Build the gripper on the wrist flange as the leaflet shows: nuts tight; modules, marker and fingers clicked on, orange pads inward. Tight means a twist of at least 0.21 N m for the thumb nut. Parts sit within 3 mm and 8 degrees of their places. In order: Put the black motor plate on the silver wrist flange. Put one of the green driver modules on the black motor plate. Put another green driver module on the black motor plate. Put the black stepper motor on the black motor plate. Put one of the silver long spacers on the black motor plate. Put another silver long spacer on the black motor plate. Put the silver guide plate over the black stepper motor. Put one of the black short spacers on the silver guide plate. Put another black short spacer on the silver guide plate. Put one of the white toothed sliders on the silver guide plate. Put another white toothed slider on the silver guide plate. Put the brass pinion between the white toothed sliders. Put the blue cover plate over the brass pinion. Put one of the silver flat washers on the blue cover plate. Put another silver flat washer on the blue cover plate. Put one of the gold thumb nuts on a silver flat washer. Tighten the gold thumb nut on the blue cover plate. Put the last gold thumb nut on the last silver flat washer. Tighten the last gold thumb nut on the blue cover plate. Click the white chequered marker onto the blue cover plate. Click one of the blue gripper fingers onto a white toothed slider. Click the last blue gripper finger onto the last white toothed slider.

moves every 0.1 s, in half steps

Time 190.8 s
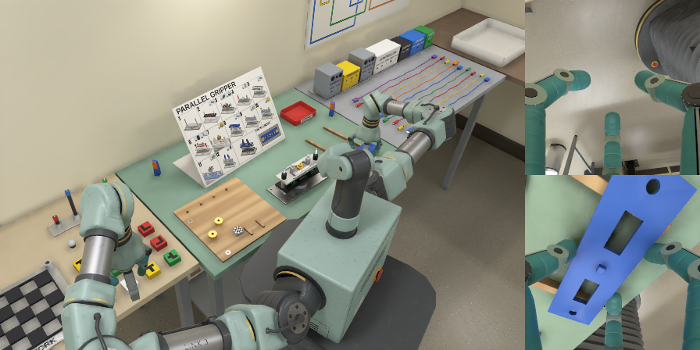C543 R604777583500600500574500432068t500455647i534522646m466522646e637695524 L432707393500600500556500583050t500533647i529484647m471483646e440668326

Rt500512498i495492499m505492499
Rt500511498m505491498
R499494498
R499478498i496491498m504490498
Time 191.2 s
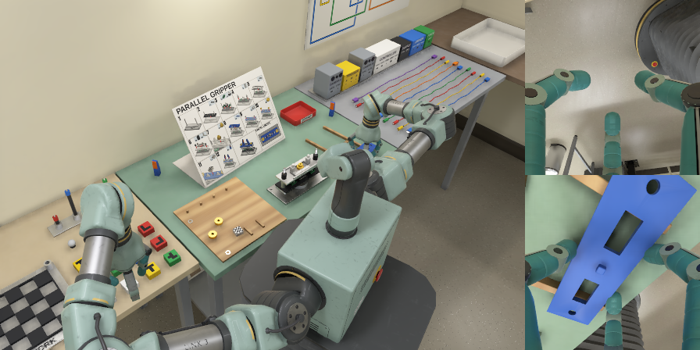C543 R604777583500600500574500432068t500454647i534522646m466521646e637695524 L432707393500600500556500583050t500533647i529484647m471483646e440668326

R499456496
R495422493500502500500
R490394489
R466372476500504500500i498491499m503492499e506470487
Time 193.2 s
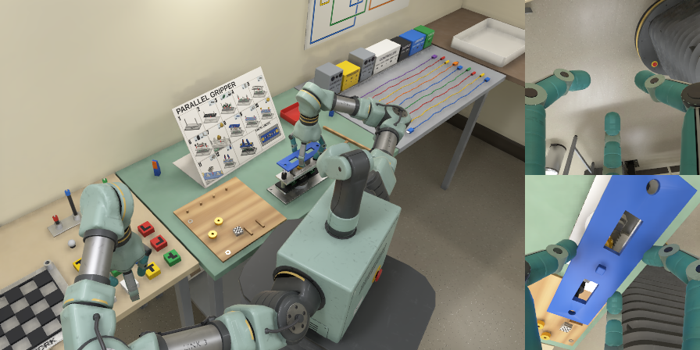C543 R542747545500600501566500425066t500454646i532522646m467522646e609708543 L432707393500600500556500583050t500533647i529484647m471483646e440668326

hold
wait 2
R499502498499500503500
R500504500
R500508500
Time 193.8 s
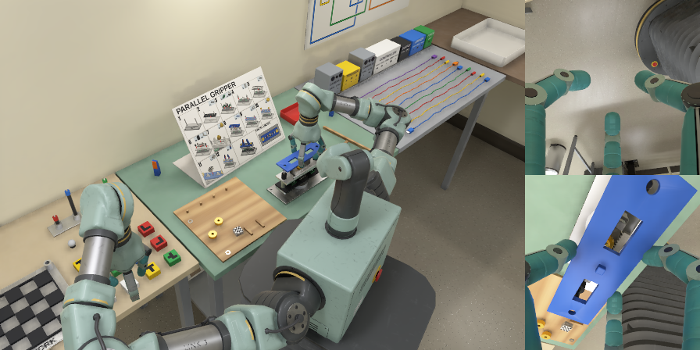C543 R542748545500600500566500425066t500454646i532522645m467522646e610709543 L432707392500600500556500583050t500533647i529484647m471483646e440668326

R502510499
R502512499i496492499
R501514497
R501514497i495494499
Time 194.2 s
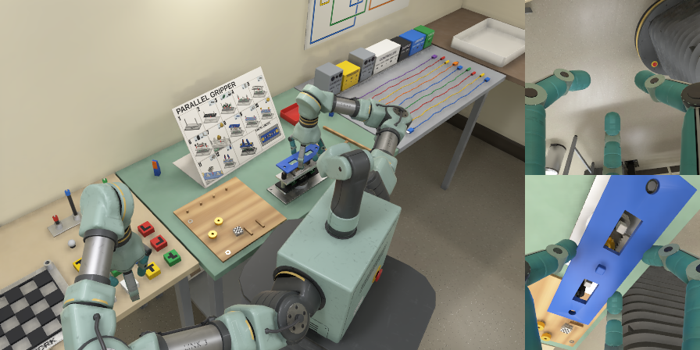C543 R542750546499600500566501425066t500454646i532521646m468522646e610709543 L432707392500600500556500583050t500533647i529484647m471483646e440668326

R501514497
R501514497
R501514497
R503510497
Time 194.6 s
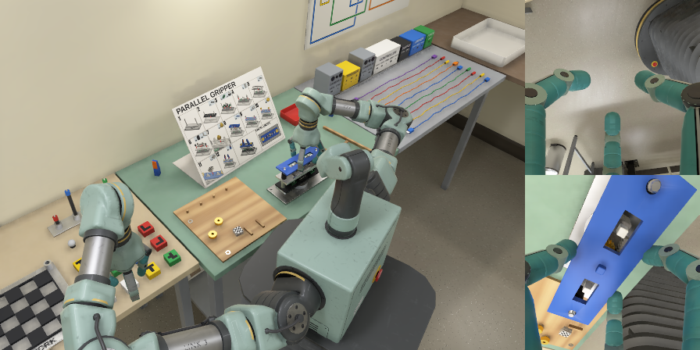C543 R542752545499600500566501424066t500454646i532522646m468522646e611709543 L432707393500600500556500583050t500533647i529484647m471483646e440668326

hold
hold
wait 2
R500498500
R500502500
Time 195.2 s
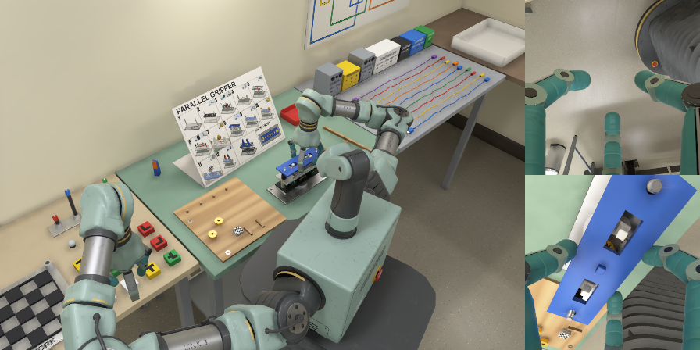C543 R542753545499600500566501425066t500454646i532522646m468522646e611709542 L432707393500600500556500583050t500533647i529484647m471483646e440668326

R500504500502500499500
R500504500
R501504497
R501504497
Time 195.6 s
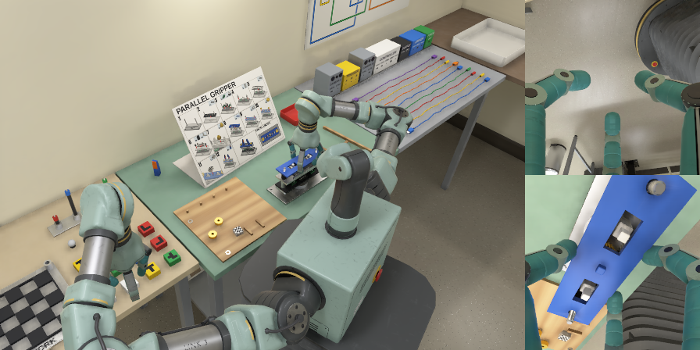C543 R542754546500600501566501425066t500454646i532522646m468522646e611709542 L432707393500600500556500583050t500533647i529484647m471483646e440668326

R501506497
R502508499
R502508499
hold
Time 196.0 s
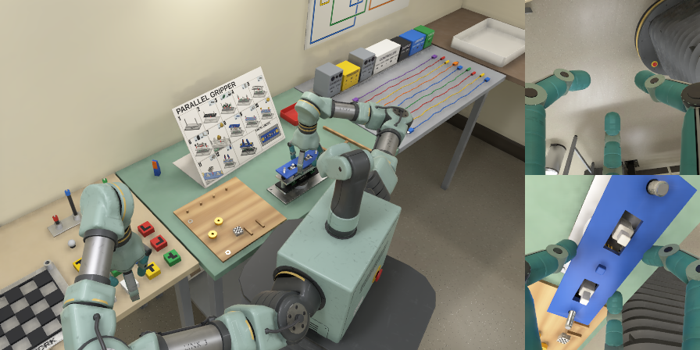C543 R542756546500600501566501424066t500454646i532522646m468522646e611709542 L432707392500600500556500583050t500533647i529484647m471483646e440668326

R501502497
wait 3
Rt500510499i496494499m504494499
Rt500499503i506500503m495500503
Rt500483504i517506504m483506504
Rt500469501i530514503m470514503
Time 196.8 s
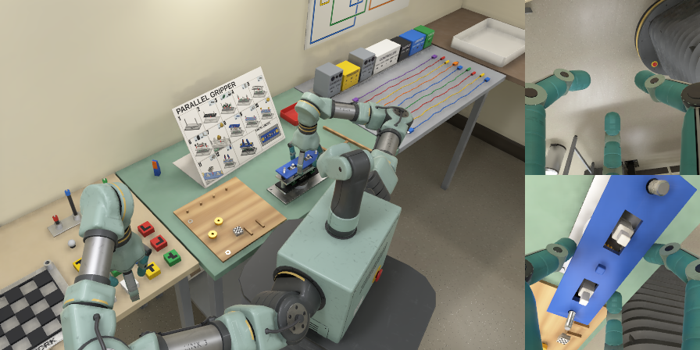C543 R542756546500600501566501424075t500450649i537523648m463523648e611709542 L432707392500600500556500583050t500533647i529484647m471483646e440668326

Rt500467497i531516499m469516499
Rt500480496
Rt500492498i513508497m487508497
hold
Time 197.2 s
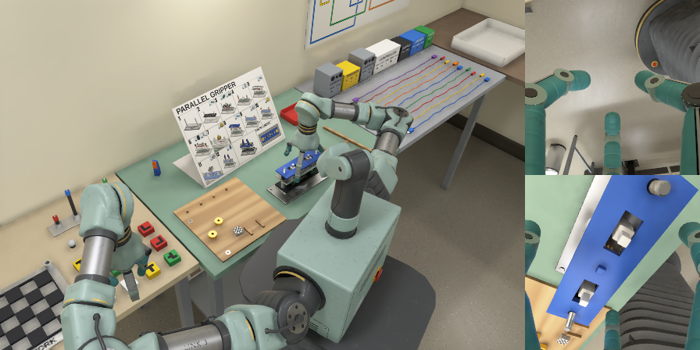C543 R542756546500600501566501425141t500419647i567539648m433539648e611709542 L432707393500600500556500583050t500533647i529484647m471483646e440668326

hold
R501476496t500507500i496498499m504498499
R495458487t500515500i490494500m510494500
R482448453500498500500t500512499
